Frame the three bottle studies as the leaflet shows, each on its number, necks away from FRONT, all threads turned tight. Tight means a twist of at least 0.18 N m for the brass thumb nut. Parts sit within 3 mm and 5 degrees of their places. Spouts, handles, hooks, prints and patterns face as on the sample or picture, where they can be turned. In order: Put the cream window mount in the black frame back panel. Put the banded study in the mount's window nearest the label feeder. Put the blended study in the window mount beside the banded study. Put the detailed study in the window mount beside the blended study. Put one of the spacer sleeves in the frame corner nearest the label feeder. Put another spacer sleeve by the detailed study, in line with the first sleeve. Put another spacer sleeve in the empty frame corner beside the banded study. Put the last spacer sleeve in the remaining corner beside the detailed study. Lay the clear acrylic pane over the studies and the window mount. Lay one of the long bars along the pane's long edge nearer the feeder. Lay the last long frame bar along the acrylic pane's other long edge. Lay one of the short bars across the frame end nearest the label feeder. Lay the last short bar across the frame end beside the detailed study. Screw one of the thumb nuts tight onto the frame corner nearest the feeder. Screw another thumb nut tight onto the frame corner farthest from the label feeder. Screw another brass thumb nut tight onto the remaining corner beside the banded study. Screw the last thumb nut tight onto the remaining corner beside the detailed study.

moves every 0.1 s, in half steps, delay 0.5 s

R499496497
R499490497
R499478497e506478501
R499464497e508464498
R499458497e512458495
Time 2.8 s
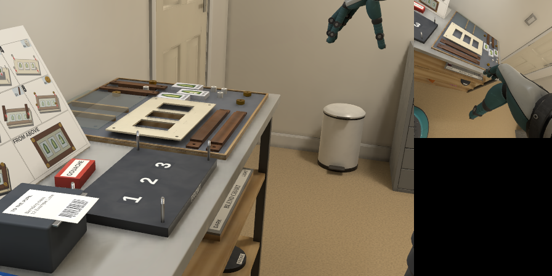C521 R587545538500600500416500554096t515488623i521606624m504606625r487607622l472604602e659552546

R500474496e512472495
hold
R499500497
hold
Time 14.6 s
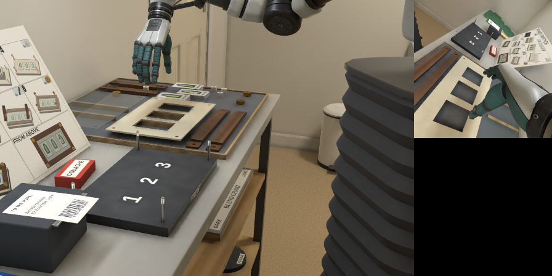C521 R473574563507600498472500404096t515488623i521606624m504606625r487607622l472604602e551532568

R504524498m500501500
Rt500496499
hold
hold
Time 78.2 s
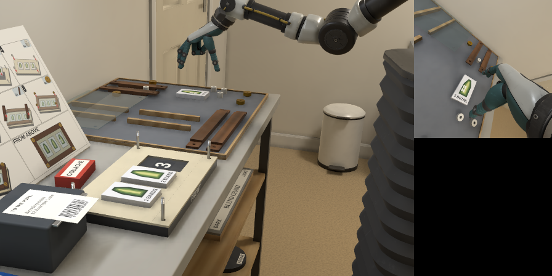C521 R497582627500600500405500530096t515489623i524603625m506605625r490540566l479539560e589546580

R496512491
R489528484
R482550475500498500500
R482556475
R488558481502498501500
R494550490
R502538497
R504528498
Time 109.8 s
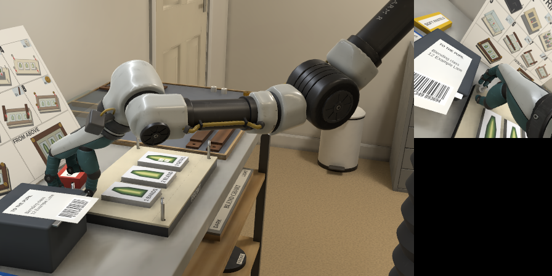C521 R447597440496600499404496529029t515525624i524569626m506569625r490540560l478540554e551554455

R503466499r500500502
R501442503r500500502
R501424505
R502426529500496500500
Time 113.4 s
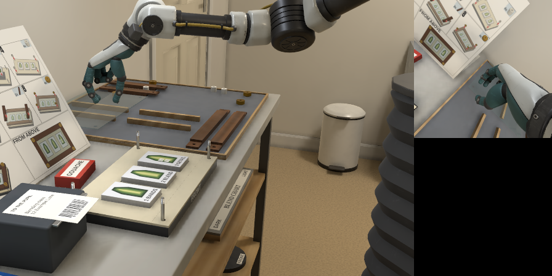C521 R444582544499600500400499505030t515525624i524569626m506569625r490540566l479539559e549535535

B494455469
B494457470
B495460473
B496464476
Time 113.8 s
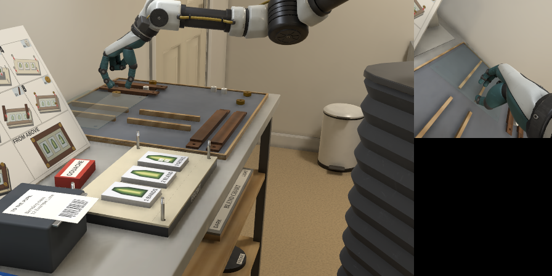C521 R447582578499600500401499514030t515525624i524569626m506569625r490540566l479539559e551535560

B496468479
B497474482
B498480486
B498487491
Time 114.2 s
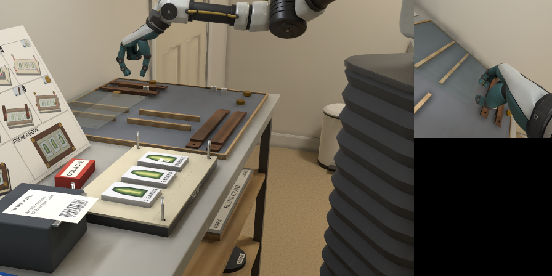C521 R453582610499600500403499523030t515525624i524569626m506569625r490540566l479539559e556536582

B499493495
hold
hold
hold
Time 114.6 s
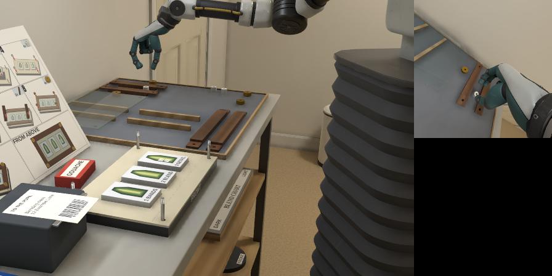C521 R458582630499600500404499528030t515525624i524569626m506569625r490540566l479539559e559536597

hold
hold
hold
hold
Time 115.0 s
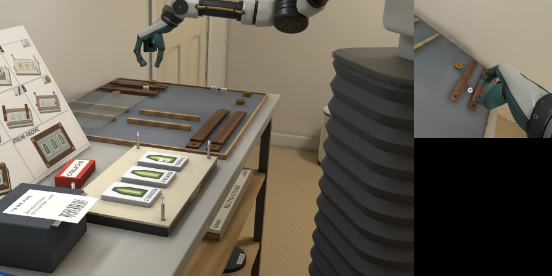C521 R460581632499600500404499529030t515525624i524569626m506569625r490540566l479539559e560536599

hold
hold
hold
hold
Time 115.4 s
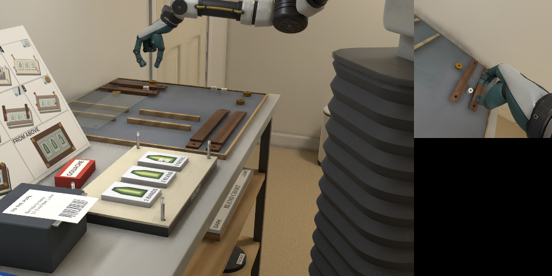C521 R459582632499600500404499529030t515525624i524569626m506569625r490540566l479539559e559536599

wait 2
R497512498
R492532498
R488554497
R486562496
R490560497
R498550496
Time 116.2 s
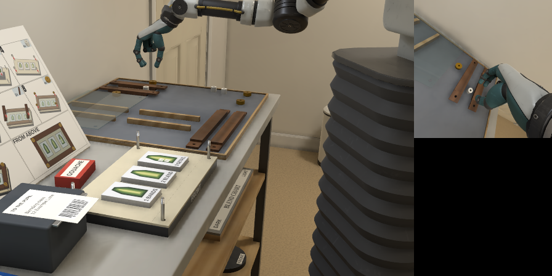C521 R459582633499600500404499529030t515525624i524569626m506569625r490540566l479539559e559536598

R504536498
R504524498
R504510498
hold
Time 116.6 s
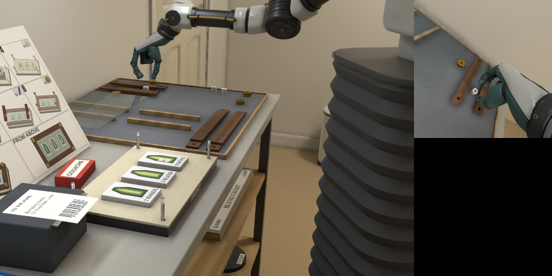C521 R456594632500600500404500529030t515525624i524569626m506569625r490540566l479539559e552539590

R504496498
hold
hold
hold
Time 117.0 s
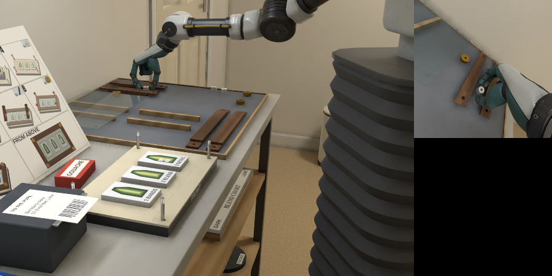C521 R456601632499600500404499529030t515525624i524569626m506569625r490540566l479539559e550539587

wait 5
R505494499t500505500i500494500m500495500
hold
R505494499501500498500t500505500i500494500m500495500
Rt500504500i500494500m500495500
Rt500504500i500494500m500495500
Rt500504500i500494500m500495500
Rt500505500i500494500m500495500
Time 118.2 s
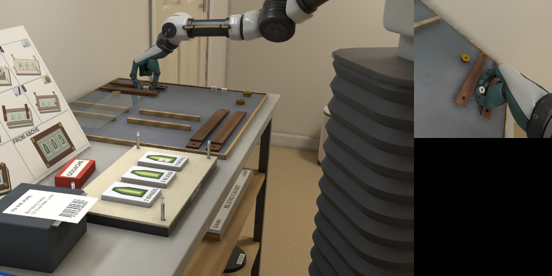C521 R456601633499600500404499529021t515529624i524564626m506565625r490540566l479539559e550540588

Rt500499500i500499499m500495500
Rt501502500i499498499m500499500
Rt501507498i499495499m500499499
Rt501512497i499494499m500498498r500500497l500500498
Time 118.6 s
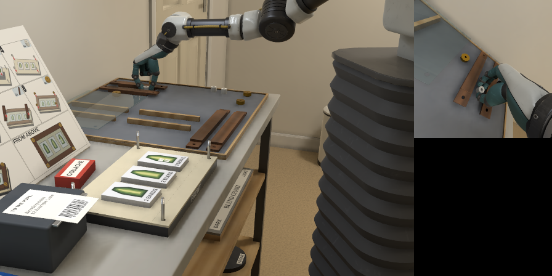C521 R456601633500600500404500529012t515532625i524559626m506560625r490540566l479539559e549539587

Rm500497498l501500497
Ri498493497m500496498r500500497
Rr500500497l501501497
Rt502510497r500500497
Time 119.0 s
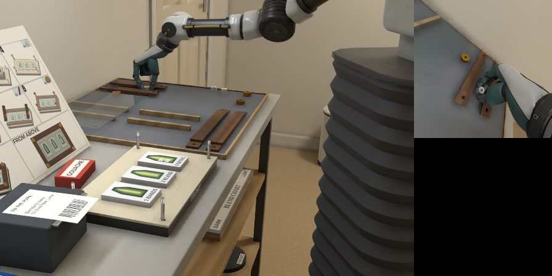C521 R456601633500600500404500529011t515532625i524557626m506558626r490540566l479539559e549539587

hold
R504492498i499494498r500500497l500500498
R504474498
R504450498
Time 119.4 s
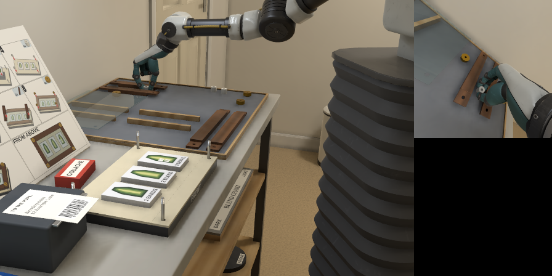C521 R456601633500600500404500529009t514533625i524556626m506558625r490540562l479539556e549539587

R503422495r500501498l500501498
R504410489
R505416464499490502500
R509436433500478500500t502511497i498493498m500495498r499501499l500501499
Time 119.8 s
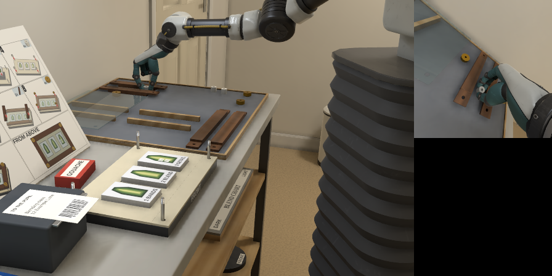C521 R457600633500600500404500529009t514533624i524556626m506558625r490540559l479540553e550539588

R510464404500468500500
R510484388500464500500t502512497i498492498r499502499
R511496379498462499500t502513496i498492497m500494498
R509498378498462499500
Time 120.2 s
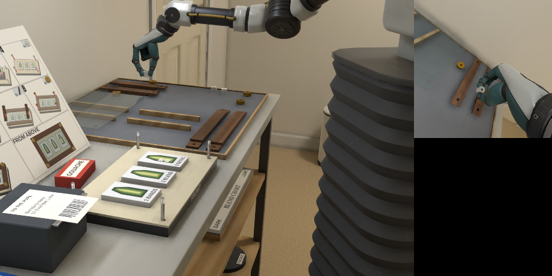C521 R457585630500600501404499527009t514533624i524556626m506558625r491541557l479541552e556537595

R508496380497462501500
R509498378497462501500t502511497m500495498
R511496379498462499500t502510497i499493498m499496498
R511496379500464500500i499494498
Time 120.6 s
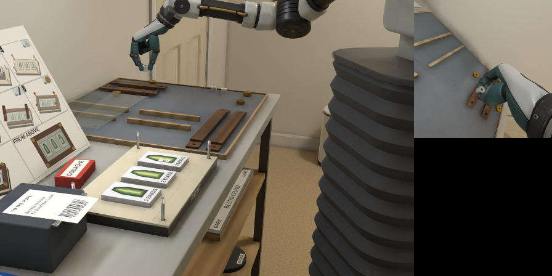C521 R459580607500600501400500501009t514533625i524556626m506557625r490543556l478542551e562540597

R508496380500462500500
R508498380500462500500
R508496380498462499500
R510496381498464499500
